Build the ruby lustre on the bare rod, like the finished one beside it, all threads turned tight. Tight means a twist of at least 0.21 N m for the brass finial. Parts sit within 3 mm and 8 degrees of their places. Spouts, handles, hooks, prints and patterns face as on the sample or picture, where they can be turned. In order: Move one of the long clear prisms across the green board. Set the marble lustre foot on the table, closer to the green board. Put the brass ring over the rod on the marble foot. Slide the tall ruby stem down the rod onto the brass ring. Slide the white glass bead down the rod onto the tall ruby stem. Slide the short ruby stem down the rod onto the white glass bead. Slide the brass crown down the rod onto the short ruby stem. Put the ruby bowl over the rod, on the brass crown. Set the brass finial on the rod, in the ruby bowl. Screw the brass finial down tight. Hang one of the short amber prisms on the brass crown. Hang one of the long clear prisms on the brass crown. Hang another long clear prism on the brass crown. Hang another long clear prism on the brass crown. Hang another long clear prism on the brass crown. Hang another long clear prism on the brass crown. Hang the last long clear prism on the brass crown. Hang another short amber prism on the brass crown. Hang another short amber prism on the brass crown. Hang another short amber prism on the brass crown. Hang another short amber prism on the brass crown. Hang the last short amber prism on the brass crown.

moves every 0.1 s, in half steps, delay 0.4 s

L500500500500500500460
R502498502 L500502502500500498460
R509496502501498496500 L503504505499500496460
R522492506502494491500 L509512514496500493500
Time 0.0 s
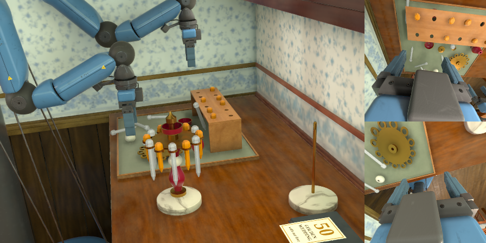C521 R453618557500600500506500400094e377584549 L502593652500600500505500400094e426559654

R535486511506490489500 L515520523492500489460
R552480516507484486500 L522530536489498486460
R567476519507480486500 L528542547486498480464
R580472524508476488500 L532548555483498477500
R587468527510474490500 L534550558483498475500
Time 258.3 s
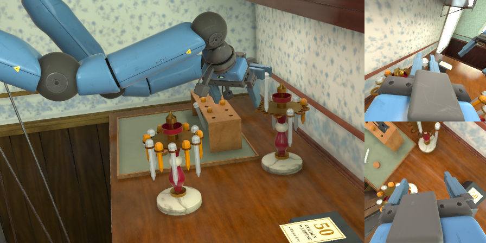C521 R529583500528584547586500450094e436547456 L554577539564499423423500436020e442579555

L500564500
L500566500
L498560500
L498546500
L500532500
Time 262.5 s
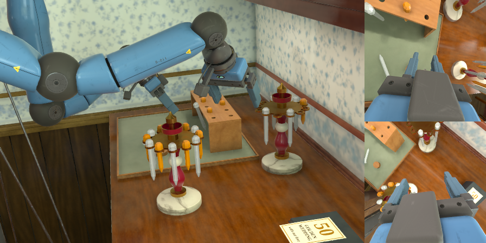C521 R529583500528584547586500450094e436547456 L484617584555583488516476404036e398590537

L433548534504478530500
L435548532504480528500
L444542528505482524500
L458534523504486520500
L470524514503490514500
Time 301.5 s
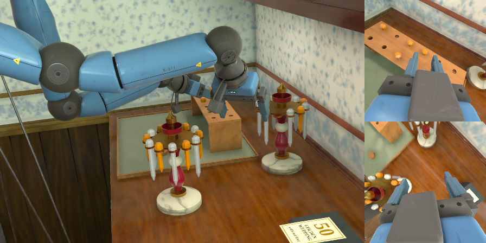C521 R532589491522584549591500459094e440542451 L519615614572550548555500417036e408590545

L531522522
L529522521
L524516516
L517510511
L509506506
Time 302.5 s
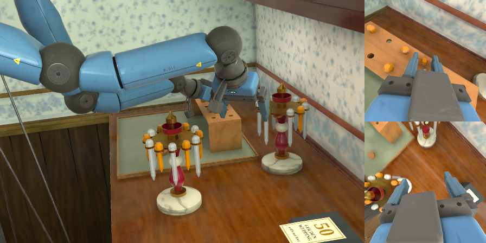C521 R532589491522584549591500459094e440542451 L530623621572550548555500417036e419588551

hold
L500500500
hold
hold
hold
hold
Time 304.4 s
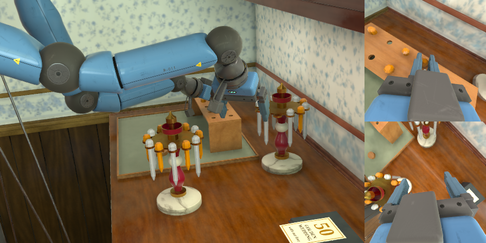C521 R532589491522584549591500459094e440542451 L530621621572550548555500417020e419588551

L513432485500502500500
L525442471500506500500
L538452456500510500500
L550462443500514500500
L559470431500516500500
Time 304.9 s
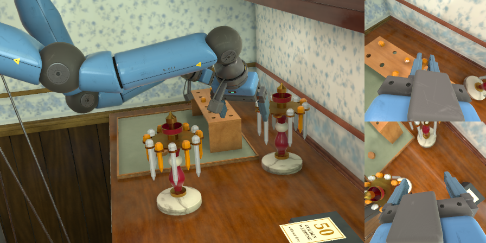C521 R532589491522584549591500459094e440542451 L531605621572550548555500417020e420587552

L564474424500518500500
L566474421500518500500
L566474421500518500500
L564474422500518500500
L564474422500518498500
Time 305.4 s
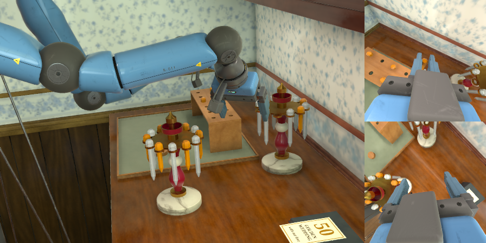C521 R532589491522584549591500459094e440542451 L542593607576550541547500412020e427586552

L564476422500518498500
L560478425500516500500
L555482432500516500500
L544492444500514500500
L532502457500510500500
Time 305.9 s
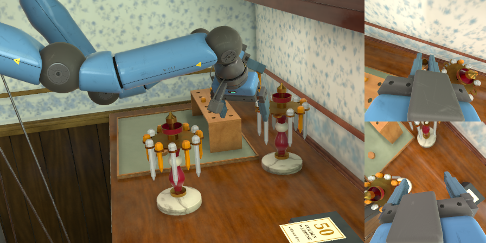C521 R532589491522584549591500459094e440542451 L560586585582550527531500405020e438581550

L519510474
L510514488500502500500
L504512497
L500508500
hold
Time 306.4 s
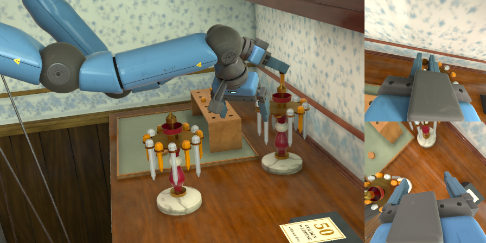C521 R532589491522584549591500459094e440542451 L574583568585550516518501402020e448576547

L498500500
hold
hold
hold
L498502500
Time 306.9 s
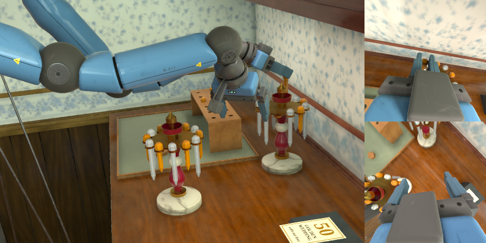C521 R532589491522584549591500459094e440542451 L576586566585550515518501402020e449576547

L498504500
L498510500498500500500
L498516500
L500530500
L500542500
L498548500
L498550500
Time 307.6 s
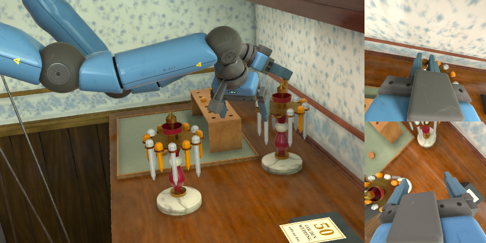C521 R532589491522584549591500459094e440542451 L575588567585550515518500402020e448576547

L498542500
L500530500
L500516500
L500506498500500500510
L500502498500500500505
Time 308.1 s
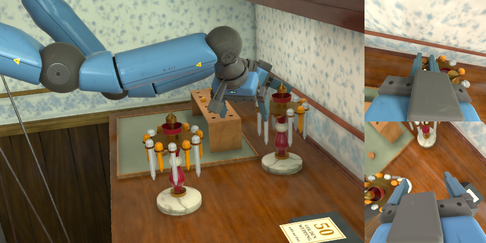C521 R532589491522584549591500459094e440542451 L575600567585550515518500402020e447578546

hold
hold
hold
hold
hold
hold
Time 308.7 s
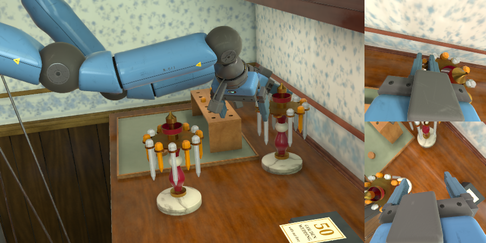C521 R532589491522584549591500459094e440542451 L575603566585550515518500402020e446578546

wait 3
L494496499
L488492500
L478488500
L466484505
L454480515498496502500
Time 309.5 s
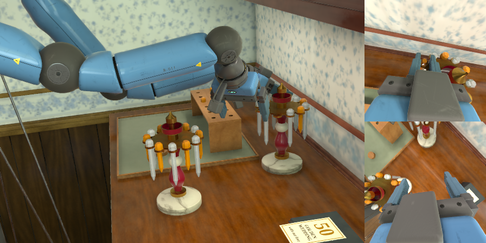C521 R532589491522584549591500459094e440542451 L575603566585550515518500402025e446578546

L442480528499494504512
L437484543499492504500
L434490556499488504500
L432496565497488505500
L430502569497488507500
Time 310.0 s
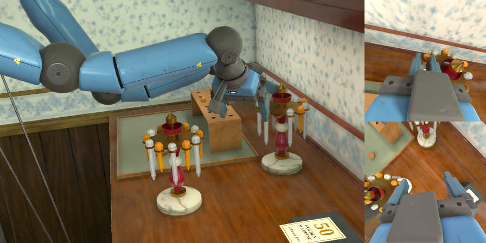C521 R532589491522584549591500459094e440542451 L568600568584551516519499402025e440581546

L428506570497486507500
L428510568497486507500
L430512567499486506500
L430514569499486506500
L430516569497486507500
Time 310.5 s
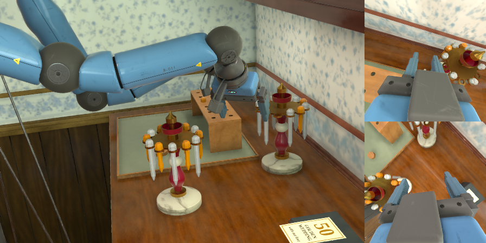C521 R532589491522584549591500459094e440542451 L549598584580555523528499404037e428586548

L430518569497486507500
L430522567497486507500
L432524565499486504500
L433528563499488506500
L437530560499488506500
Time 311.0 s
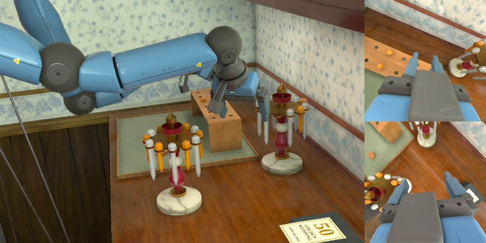C521 R532589491522584549591500459094e440542451 L530601603573561532541499409037e419588549

L447528552499490504500
L459524541499492504500
L471516528498494502500
L483510516500496502500
L493504506
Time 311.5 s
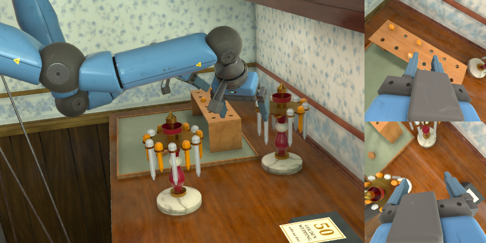C521 R532589491522584549591500459094e440542451 L511609621565565539552500414037e412589549

hold
hold
hold
hold
L505504503
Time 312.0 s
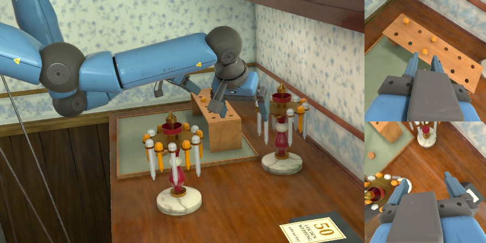C521 R532589491522584549591500459094e440542451 L504613628562567541556500417037e411589549

L510510508
L517520513
L526528517
L528530519
L526526517
L519522512
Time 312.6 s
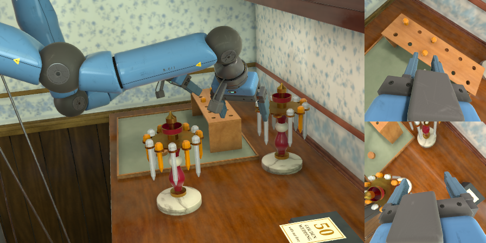C521 R532589491522584549591500459094e440542451 L506615629562567542556500417037e412589550

L512516510
L507508507
L505502503
hold
hold
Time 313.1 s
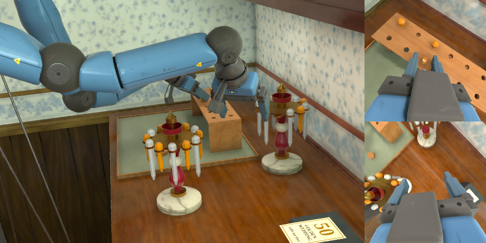C521 R532589491522584549591500459094e440542451 L512622633562567541556500417037e417588555

L498500500498500500471
hold
L500500500
hold
hold
hold
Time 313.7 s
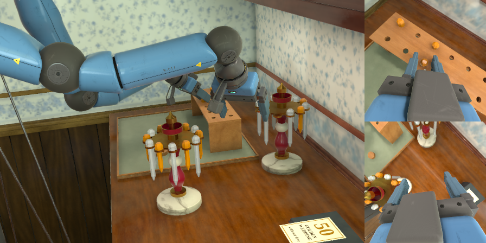C521 R532589491522584549591500459094e440542451 L513623634562567541556500417037e418587556

hold
hold
L500492500
L500482500
L498468500
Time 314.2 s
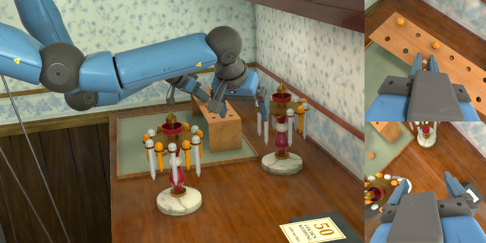C521 R532589491522584549591500459094e440542451 L513623634562567541556500417020e418587556

L498456500
L500440500
L502428498
L504426489500502500500
L510430480500504500500
L517438462500508500500
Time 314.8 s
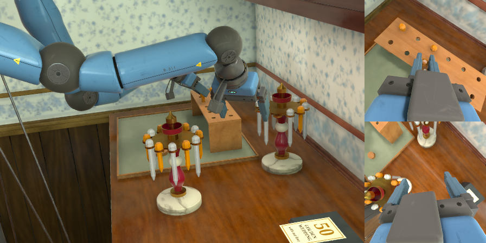C521 R532589491522584549591500459094e440542451 L513617634562567541556500417020e418587556

L525446444500512500500
L536456427500514500500
L544464414500516500500
L547470409500518500500
L548474407500518498500
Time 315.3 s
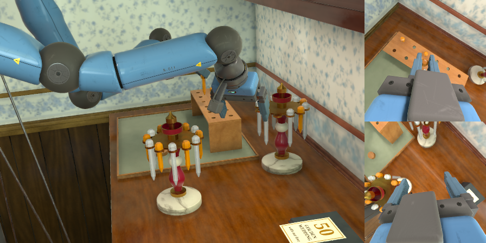C521 R532589491522584549591500459094e440542451 L515598629563567539553500415020e421586558

L550478406500518498500
L550478406500518500500
L550480406500518500500
L550482406500518500500
L550484406500518500500
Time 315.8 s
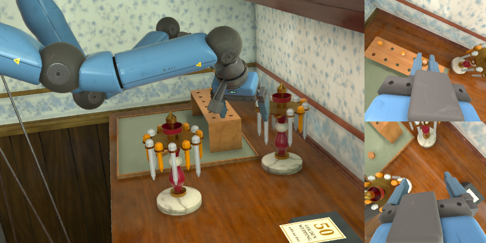C521 R532589491522584549591500459094e440542451 L527588606568567529540500408020e425586554

L550484406500518500500
L550484406500518500500
L548488405498518500500
L548490405498518500500
L546492405500516500500
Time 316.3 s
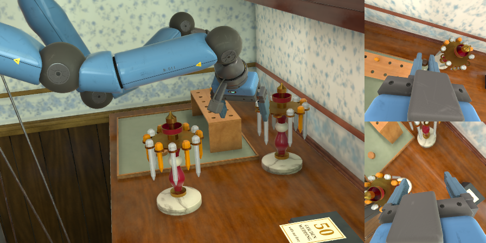C521 R532589491522584549591500459094e440542451 L541583579572567518524501403020e433584549

L542496408500516498500
L539502412500516498500
L532512428500512500500
L522518447500510500500
L512520467
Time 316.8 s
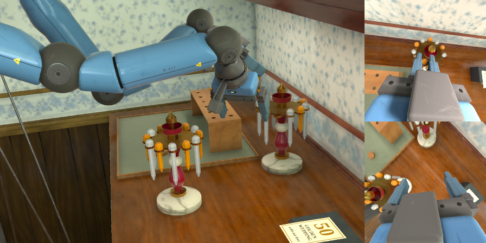C521 R532589491522584549591500459094e440542451 L555580553573568506507501400020e442580543

L505520485
L503516493500502500500
L500510498
hold
hold
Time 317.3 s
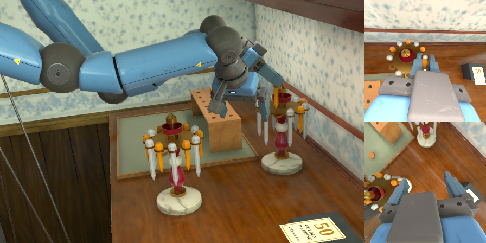C521 R532589491522584549591500459094e440542451 L563584535574567498497501400020e447578538

hold
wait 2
L500502500
L500504500
L500510500
L498518500
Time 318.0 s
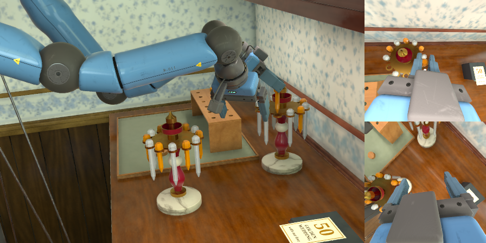C521 R532589491522584549591500459094e440542451 L563586534574567498496501400020e446578538

L498530500
L500540500
L500548500
L498550500
L498542500
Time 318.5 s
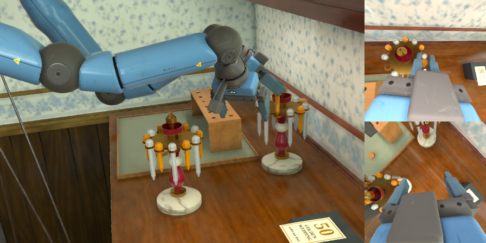C521 R532589491522584549591500459094e440542451 L563590534574567498496501400020e445578538

L498530500
L500518500
L500506500500500500510
L500500500500500500505
hold
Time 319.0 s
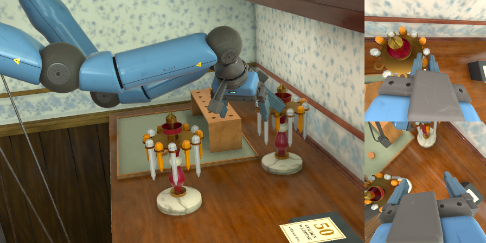C521 R532589491522584549591500459094e440542451 L563602534574567498496501400020e442580538

hold
hold
hold
hold
hold
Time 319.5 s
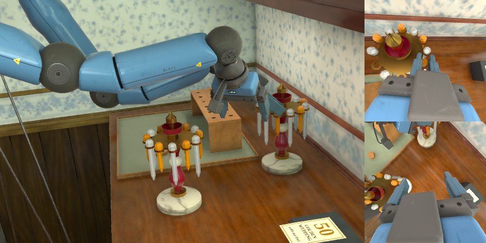C521 R532589491522584549591500459094e440542451 L563604534574567498496501400025e442580539

L494496499
L488492500
L481486506500498500500
L474480513
L467480527500496500500
L462482544500494500512
L458490564500490500500
L459496578500486500500
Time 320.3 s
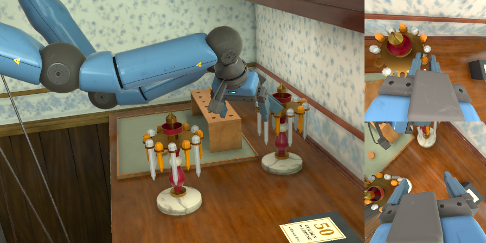C521 R532589491522584549591500459094e440542451 L561602535574567498497501400025e440581539

L461502588500484500500
L461506590500482500500
L459508592500480500500
L459510592500480500500
L459514592500480500500
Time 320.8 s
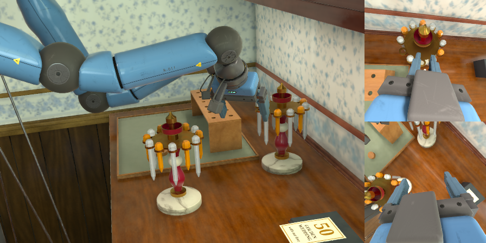C521 R532589491522584549591500459094e440542451 L551598549574567504504500400025e432585542

L459514592500480500500
L459516592500478500500
L461516592502478500500
L463516591502480500500
L463518591500480500500
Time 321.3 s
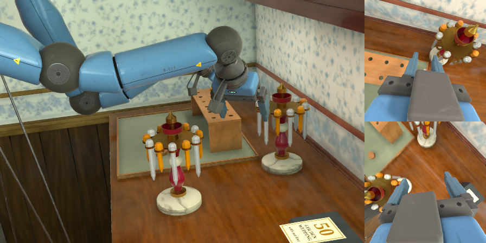C521 R532589491522584549591500459094e440542451 L540601575572567516522500403037e424587546

L463520591500480500500
L465520591500482500500
L467518588500484500500
L470518586500486500500
L474516575502490500500
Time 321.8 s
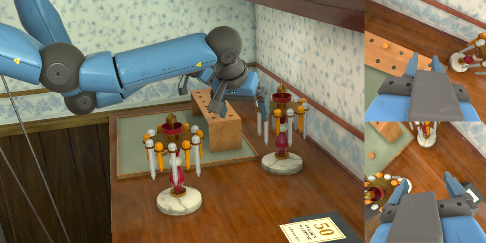C521 R532589491522584549591500459094e440542451 L529606600568567530541500409037e420588549

L479514557500492500500
L487510537500494500500
L492504522
L496500511
L498500502500498500500
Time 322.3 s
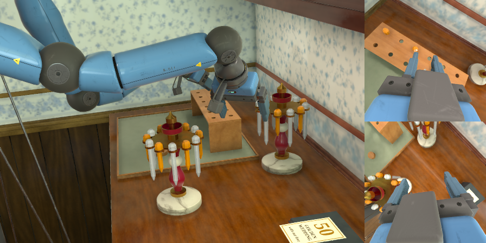C521 R532589491522584549591500459094e440542451 L521611624563567539553500415037e420587554

hold
hold
hold
L505504503
L509510506
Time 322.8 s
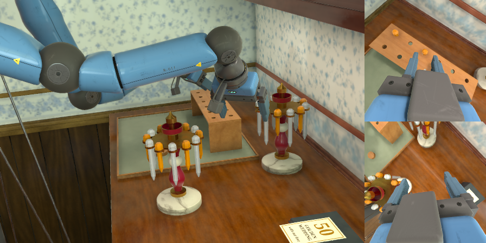C521 R532589491522584549591500459094e440542451 L519613630562567541556500417037e421586556

L519520512
L526528517
L528528519
L524526516
L519520512
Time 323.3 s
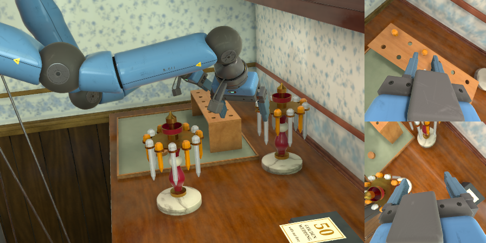C521 R532589491522584549591500459094e440542451 L520614631562567541556500417037e422586557

L514514509
L507508507
L503504504
hold
L500500500
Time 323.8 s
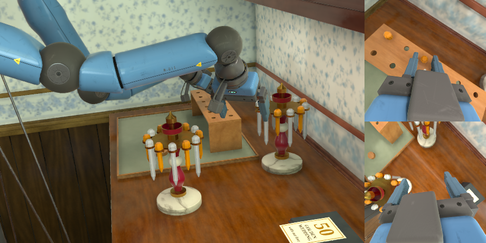C521 R532589491522584549591500459094e440542451 L527622635562567541556500417037e428584561

L500500500500500500471
hold
hold
hold
hold
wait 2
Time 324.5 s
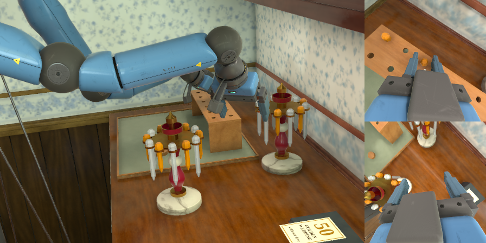C521 R532589491522584549591500459094e440542451 L528623636562567541556500417037e429583562

hold
L500492498
L500484498
L500472500
L500458500
L498442500
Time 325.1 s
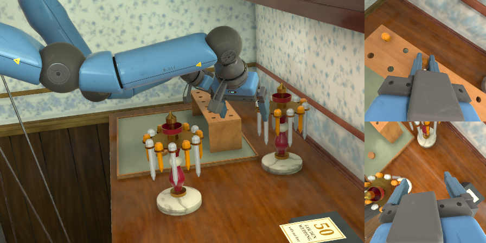C521 R532589491522584549591500459094e440542451 L528623636562567541556500417020e429583562

L500434498
L503432493
L507434486500502500500
L514442471500506500500
L521452453500508500500
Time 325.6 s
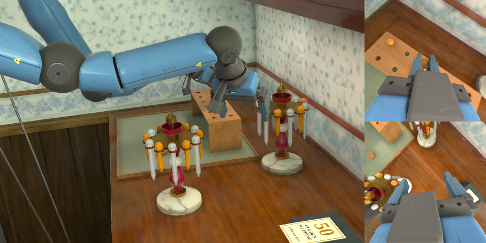C521 R532589491522584549591500459094e440542451 L528614636562567541556500417020e429583562

L528464435500512500500
L535472419500514500500
L537476413500514500500
L539476410500516500500
L539478408500516500500
